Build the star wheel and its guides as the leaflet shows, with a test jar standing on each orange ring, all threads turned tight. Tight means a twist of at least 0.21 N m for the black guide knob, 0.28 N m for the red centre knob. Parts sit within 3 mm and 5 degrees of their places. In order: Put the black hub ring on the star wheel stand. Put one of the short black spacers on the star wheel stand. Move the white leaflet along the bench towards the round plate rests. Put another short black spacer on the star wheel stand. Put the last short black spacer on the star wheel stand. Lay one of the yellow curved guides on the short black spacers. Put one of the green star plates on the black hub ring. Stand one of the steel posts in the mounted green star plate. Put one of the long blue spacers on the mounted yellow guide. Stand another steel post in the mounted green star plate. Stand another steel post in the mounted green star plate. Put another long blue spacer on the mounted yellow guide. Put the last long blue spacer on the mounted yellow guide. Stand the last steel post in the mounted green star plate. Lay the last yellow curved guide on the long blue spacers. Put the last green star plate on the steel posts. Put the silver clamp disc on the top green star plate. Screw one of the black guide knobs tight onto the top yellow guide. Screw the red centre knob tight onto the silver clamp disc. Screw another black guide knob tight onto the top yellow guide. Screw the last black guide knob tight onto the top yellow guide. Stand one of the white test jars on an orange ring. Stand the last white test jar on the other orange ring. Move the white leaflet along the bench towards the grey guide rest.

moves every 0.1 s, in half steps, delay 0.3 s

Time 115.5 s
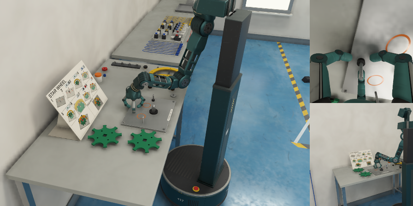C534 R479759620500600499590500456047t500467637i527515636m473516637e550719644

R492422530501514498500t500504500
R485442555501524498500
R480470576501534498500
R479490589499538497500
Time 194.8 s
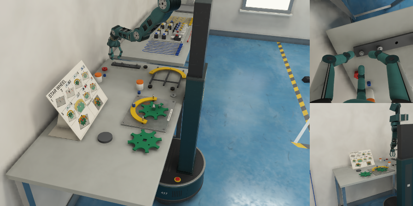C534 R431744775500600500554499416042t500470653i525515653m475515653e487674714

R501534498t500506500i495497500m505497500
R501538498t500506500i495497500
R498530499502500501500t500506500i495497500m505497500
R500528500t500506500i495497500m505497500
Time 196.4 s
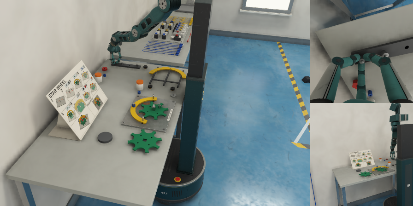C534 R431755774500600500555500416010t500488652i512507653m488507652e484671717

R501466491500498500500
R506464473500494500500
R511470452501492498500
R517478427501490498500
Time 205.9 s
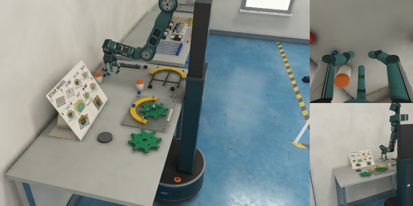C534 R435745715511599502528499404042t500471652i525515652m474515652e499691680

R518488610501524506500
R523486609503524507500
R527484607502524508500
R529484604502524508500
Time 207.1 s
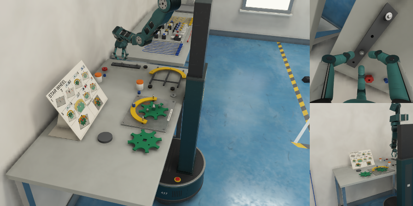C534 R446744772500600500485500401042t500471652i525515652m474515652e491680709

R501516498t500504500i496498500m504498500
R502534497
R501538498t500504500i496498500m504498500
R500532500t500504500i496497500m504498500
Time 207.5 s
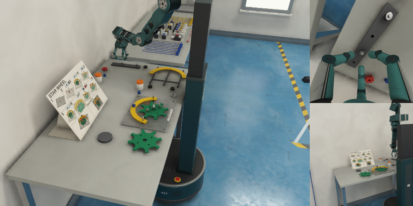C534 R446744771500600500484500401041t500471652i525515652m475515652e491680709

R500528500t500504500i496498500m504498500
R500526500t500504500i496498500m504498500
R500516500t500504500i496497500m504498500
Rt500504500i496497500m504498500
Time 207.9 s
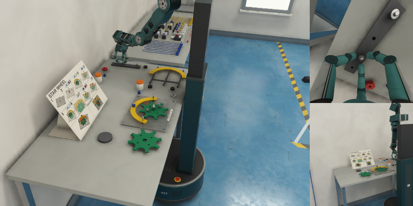C534 R446752771500600500485500401030t500477652i520512653m479512652e490679709

R498500499t500504500i496497500m504498500
Rt500504500i495497500m504498500
Rt500504500i495497500m504498500
Rt500504500i495497500m504498500
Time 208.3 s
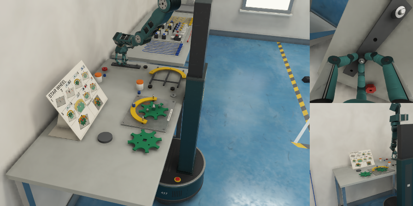C534 R446755771500600500485500401020t500482652i516509653m484509652e489678710

Rt500499500i500500499m504498500
Rt500503499i494497497m504498498
Rt500510495i486492492m512493493
Rt500516492i480488487m518490488
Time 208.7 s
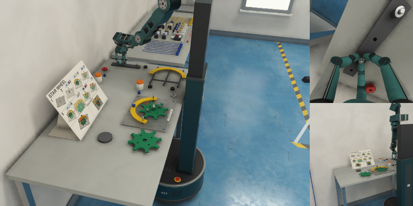C534 R446755771500600500485500401013t500485653i513507654m487507653e489678710

R500496500t500513493i484490490m514492491
R501480496t500512494
R500464486501496498500
R503466456502490497500
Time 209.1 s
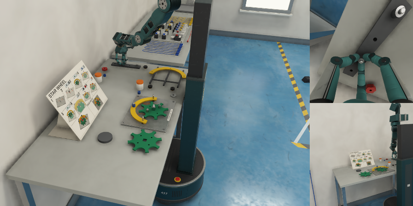C534 R446755771500600500485500401010t500486652i511507652m489506652e489678710

R502476425502486497500
R505488400502480497500t500513493i483489489m515491490
R510496389503478495500t500515492i481488487m517490488
R513504384502476494500t500517491i479487486m519489487
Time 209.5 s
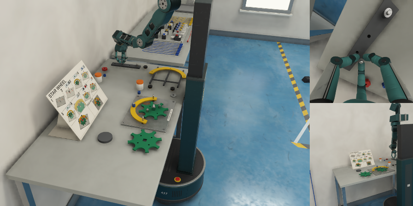C534 R446749765501600502489502401010t500486652i511507652m489506652e492682705

R515506385501476496500i479487486
R517506389499476497500i479487486
R520504388501476498500i479487486
R521502389501476498500
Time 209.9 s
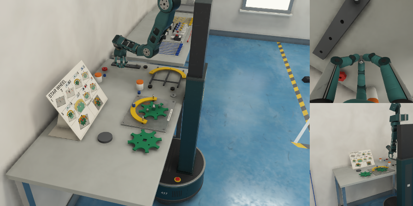C534 R448748742504600504505504400010t500486652i511507652m489506651e502691690

R524500389499474497500
R525496387498474499500
R527494388498474499500
R530494390497472498500
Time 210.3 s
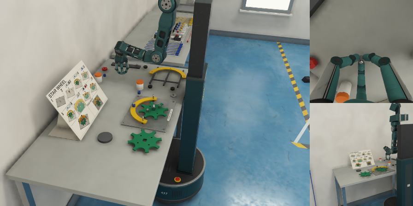C534 R452749718504600507523506403010t500486652i511506652m489506651e515695678

R530492390497470498500
R531492389496470499500
R533494390496468499500i479487486
R535494391494466498500i479486486
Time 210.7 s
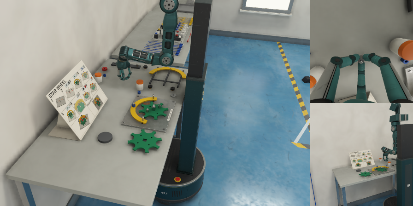C534 R458747695504600507542505409010t500486652i511506652m489506651e528697674

R535494391494464498500i479486486
R536494392494464498500i479486486
R539492391496464499500i480486486
R541490392496464499500i480486486
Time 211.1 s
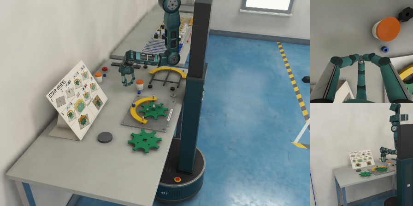C534 R466746672503600506562503422010t500486652i511506652m489506651e536696676

R545490393496464499500i480486486
R548488395494464498500i480486486
R553484399494466498500i480486486
R559482400496466499500i480486486
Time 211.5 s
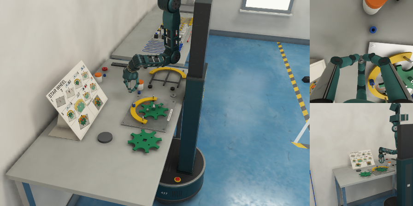C534 R474744650501600505581502441010t500486652i511506652m489506651e536696681

R563480402496466499500i480486486
R568480409496466499500i480486486
R573480412496468499500i480486486
R580484416496468499500i480486486
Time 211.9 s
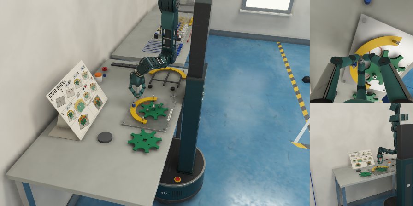C534 R486740629500600503593501463010t500486652i511506652m489506651e531696680

R586492425497468498500i480486486
R586512440497472498500i480486486
R579532454498476499500i480486486
R551548474499486497500i480486486
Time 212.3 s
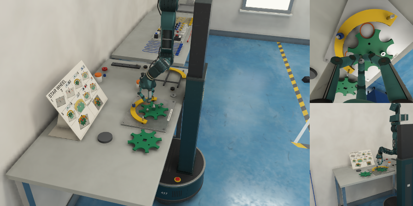C534 R502737612498600501599502486010t500486652i511506652m489506651e528697673

R519550489i480486486m518489488
R502534497i480486486m518489488
Ri480486486m518489488
R498502499t500514492i483487488m515490490
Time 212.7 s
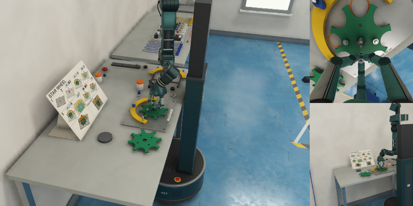C534 R515744604499600500600501500010t500486652i511506652m489506651e528696669

Rt500512494i486489491m512492493
Ri486489491m512492493
R500506500i486489491m512492493
R500512500i486489491m513492492
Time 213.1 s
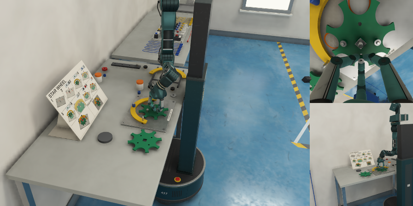C534 R515747604500600500600500500010t500486652i511506652m489506652e528696669

R500514500i486489491m513492492
R500510500i486489491m513492492
R500508500i486488491m513492492
R500508500i486488491m512492492
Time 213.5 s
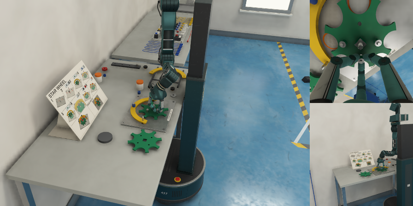C534 R515748604500600500600500499010t500486652i511507652m489507652e528696669

Ri486488491m512492493
Ri486488491m512492493
Ri486488491m512492493
Ri486488491m513491493
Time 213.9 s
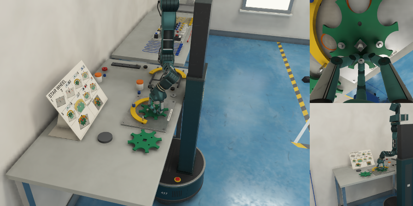C534 R515750604500600500600500499010t500486652i511507652m489507652e528696670

Rt500509495i490491493m510493494
Rt500503498i496497498m503498498
Rt500499500i501500500m499500500
Rt500499500m499501500
Rt500499500i501501500m499501500
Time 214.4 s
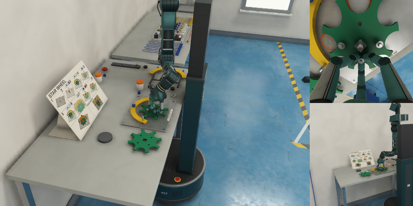C534 R515750604500600500600500499010t500486652i511507653m489507652e528696670

Rt500498500i502501500m498501500
Rt500494500i506504500m495503500
Rt500489500i510506499m490506500
Rt500485500i514508499m487508500
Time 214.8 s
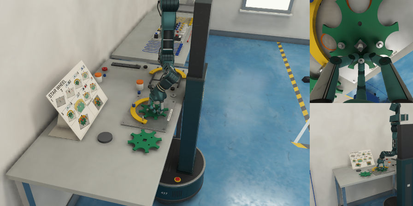C534 R515750604500600500600500500015t500484652i513508653m487508652e528696670

Ri511506500m489506500
hold
hold
hold
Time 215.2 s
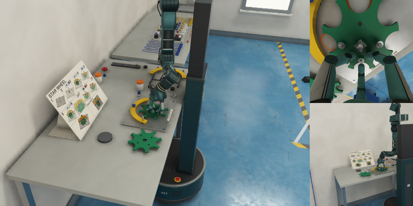C534 R515750604500600500600500500035t500473652i522513652m478513652e528696670

hold
R500496500
R500474500
R495452497500502500500
R467444485501512503500
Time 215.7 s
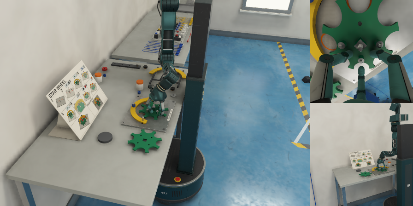C534 R515750604500600500600500499049t500467652i529516653m472516652e528696670

R435452476502524504500
R408476489504532505500
R399502514504536505500
R401512540506536506500
